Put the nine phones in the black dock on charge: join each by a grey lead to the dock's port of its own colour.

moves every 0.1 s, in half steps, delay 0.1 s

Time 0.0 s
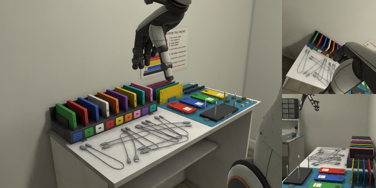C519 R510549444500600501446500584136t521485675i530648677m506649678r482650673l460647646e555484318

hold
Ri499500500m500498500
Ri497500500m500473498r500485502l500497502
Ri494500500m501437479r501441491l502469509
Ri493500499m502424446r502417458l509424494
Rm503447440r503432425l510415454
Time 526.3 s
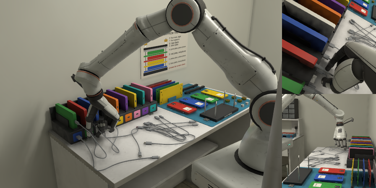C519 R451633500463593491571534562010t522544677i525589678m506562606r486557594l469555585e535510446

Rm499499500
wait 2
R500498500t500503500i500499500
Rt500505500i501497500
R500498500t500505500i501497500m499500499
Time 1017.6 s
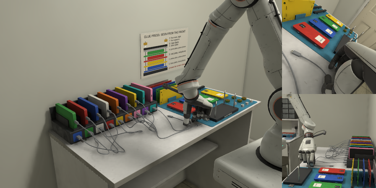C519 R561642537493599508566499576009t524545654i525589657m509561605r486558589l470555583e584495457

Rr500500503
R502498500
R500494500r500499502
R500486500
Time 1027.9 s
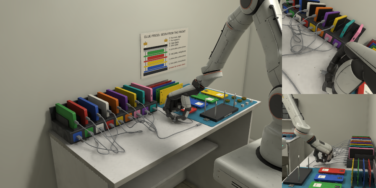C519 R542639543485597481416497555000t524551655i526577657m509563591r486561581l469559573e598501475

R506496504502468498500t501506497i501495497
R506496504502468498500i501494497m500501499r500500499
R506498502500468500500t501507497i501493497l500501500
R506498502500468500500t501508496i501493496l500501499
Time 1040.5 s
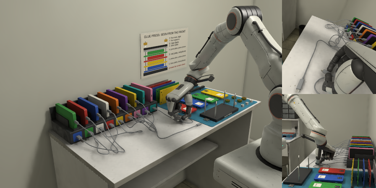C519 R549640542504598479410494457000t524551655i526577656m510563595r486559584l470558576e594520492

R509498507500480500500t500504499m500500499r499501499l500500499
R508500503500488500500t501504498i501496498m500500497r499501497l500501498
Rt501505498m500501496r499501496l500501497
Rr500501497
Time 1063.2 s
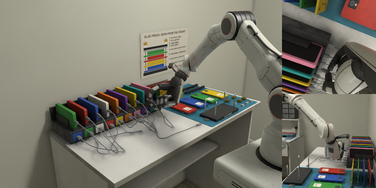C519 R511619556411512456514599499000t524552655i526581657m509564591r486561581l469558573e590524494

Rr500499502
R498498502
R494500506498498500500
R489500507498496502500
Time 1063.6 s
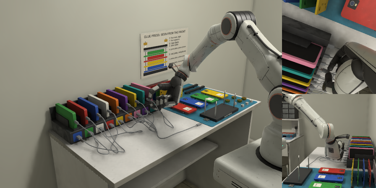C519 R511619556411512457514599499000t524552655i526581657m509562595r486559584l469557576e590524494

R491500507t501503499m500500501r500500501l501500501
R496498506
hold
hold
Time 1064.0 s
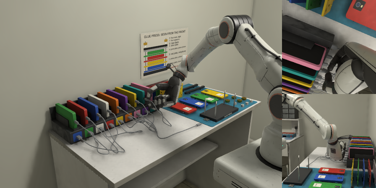C519 R509619558412511455513599499000t524552655i526581657m509562596r486559585l470557577e589528496

hold
R500498500
R500498500502498502500
R498498502
R498498502502500500500
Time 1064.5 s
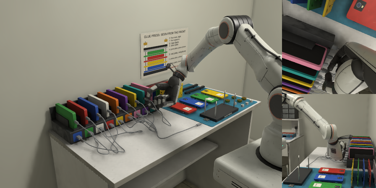C519 R509619558412511454513599499000t524552655i526581657m509562596r486559586l470557577e589528496

R498500502
R498500502
R498498502
R498498502
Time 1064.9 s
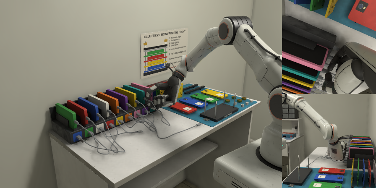C519 R508619559412511454513599500000t524552655i526581657m509562596r486559586l470557577e589529497

R498498502
hold
Rm500500499r500500499l500500499
Rt501504498i501496498m500500498r500501498
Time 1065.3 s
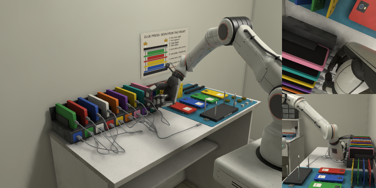C519 R508619559412512455513599500000t524552655i526581657m509562595r486559585l470557577e589529497

Rt501506497i501494497l500501498
R498498502t502512495i502489494l501501499
R496498502t503519491i504483490m500501499r500500499
R496498504t503520490i504481489m500501497r499501497l500501498
R496498506
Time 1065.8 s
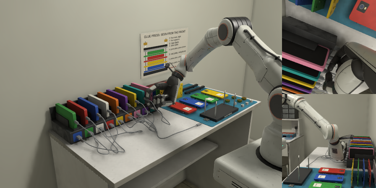C519 R507619559412511455513599500000t524553654i528580656m509563594r486560584l470558576e588529497

R495500508m500501497r500501497l500501498
R496498506t506519491r500501498
hold
hold
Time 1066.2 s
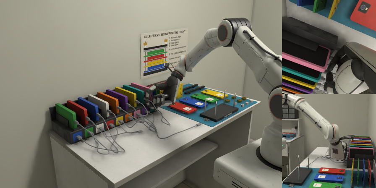C519 R507619560412512455513599500000t521554654i526580656m510564590r486561580l469559573e588530497

hold
R494498502502504502500
R494498500502510502500
R494496498500514500500
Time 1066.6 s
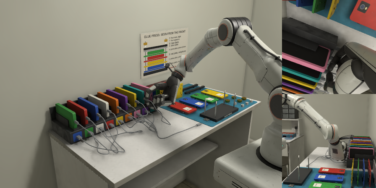C519 R506619560410511457513599500000t521554654i526580656m510564590r486561580l469559573e588529497

R494496498500514500500
R494496500500510500500
hold
hold
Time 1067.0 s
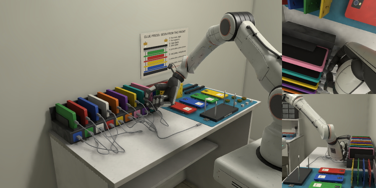C519 R506619560407511465512599498000t521554654i526580656m510564590r486561580l469559573e589525494

hold
Rt508519490m500500499l500500499
hold
R494496504
hold
R494498506
R494498506
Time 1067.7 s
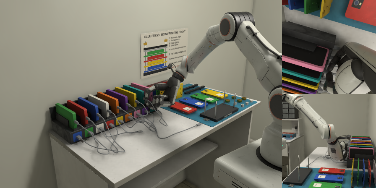C519 R506619560407511465513599498000t522554654i526580656m510564589r486561580l468559572e589525494

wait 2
R494496504
Rt506515493i503486492
R498496500t502505498i501495498
R500496496t500499500i499500500
R500496494t500498500i500501500
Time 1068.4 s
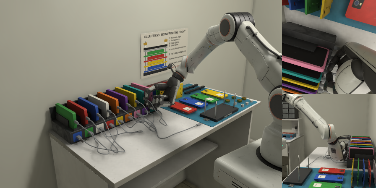C519 R506619561407511465513599498000t522553654i526580656m510564589r486561580l468559572e589525494

R500496496500498500500t500498500i500501500
R502496496t500498500i500502499
R504498498t500495500i499505499m500499503r500499502l500499502
R508498501509500493500t502495500i499505499m500499508r500500505
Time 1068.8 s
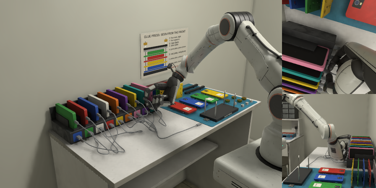C519 R506619560407511464513599498002t521551654i526583657m510564589r486561580l468559572e589524494

R514496503515500485500t502497500i499504500m499499508r500497508l501497507
R520492506515500483500t502499501m499500509r500499505l501499504
R525490508513500485500i500502501m500500503r500496506l502498507
R533482511511500487500i500500501m500500503r500497505l501499506
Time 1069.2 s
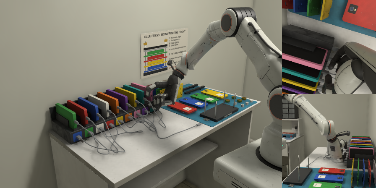C519 R508619561408521466521598506008t523546654i525588656m509563598r486559587l469557578e589520491

R537472511509500487500i500499500m500500503r500498504
R532472505505504484500r500500503
R522480496502510480500m500500503r500501502l501500501
R521482488500514476500i500499500m500500503
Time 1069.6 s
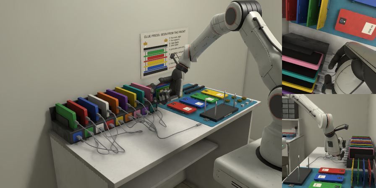C519 R516615563411533469531594512008t524546655i525588657m509562602r486556592l469556584e591514487

R525482484498516472500
R530486480498518470500m500500502
R530492474497518468500
R530498470496518470500
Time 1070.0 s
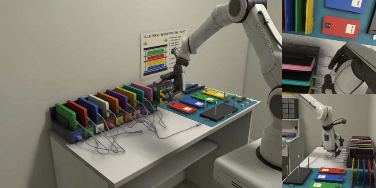C519 R522613561416550480550586507008t524546655i525588657m509562605r486557594l470556584e591506479

R533502468496518470500
R537506469496520470500
R539508469496520470500
R541510469498520472500
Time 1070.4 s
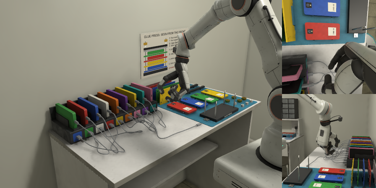C519 R529614556426567490568574496008t524546655i525588657m509562605r486557594l470556584e590501472

R539512469498520472500
R541514469496522472500
R541514469496522472500
R541516467496522472500
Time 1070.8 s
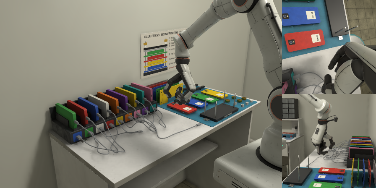C519 R539618550441581500579558483008t524546655i525588657m509562605r486557594l470556584e589499468

R539518469496524470500
R537520469496524470500
R537522469498522472500
R537522469498524472500
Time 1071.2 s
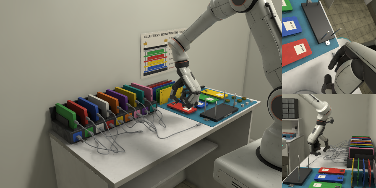C519 R548622545459591507586541468008t524546655i525588657m509562605r486557594l470556584e587499467

R536522471496524472500
R534522475496524474500
R532524474498524474500
R530522476498524474500
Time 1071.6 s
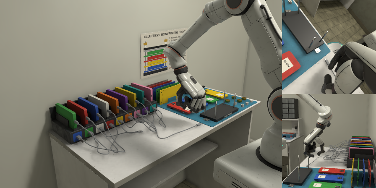C519 R557627539480597511585523452008t524546655i525588657m509562605r486557594l470556584e583501469

R528520476498524474500
R524518482500524474500
R519520485500524476500
R517524487500528476500
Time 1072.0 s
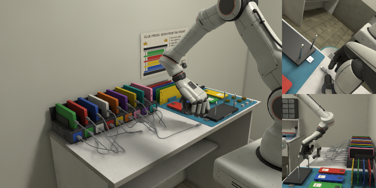C519 R564632535501599513578507437008t524546655i525588657m509562605r486557594l470556584e579506473

R513526491502526478500
R506524496501522484500
R502518500501518490500
R500510500502510494500
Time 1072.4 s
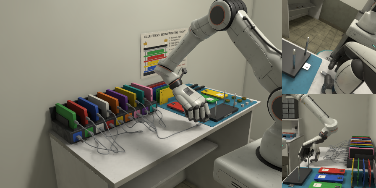C519 R567637533519598511565496424008t524546655i525588657m509562605r486557594l470556584e574514479

hold
hold
hold
R502498500
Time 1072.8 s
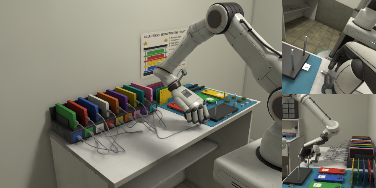C519 R567638533522597511561495421008t524546655i525588657m509562605r486557594l470556584e573516480

hold
R502498500
R504498500
hold
hold
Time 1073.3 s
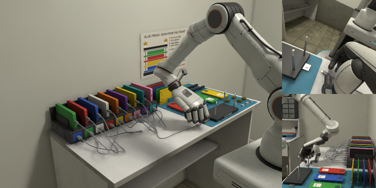C519 R567638533522597511561495421008t524546655i525588657m509562605r486557594l470556584e573516480

hold
R500502498498502502500
R502506498496506504500
R502510498496508504500
R502512498498506504500
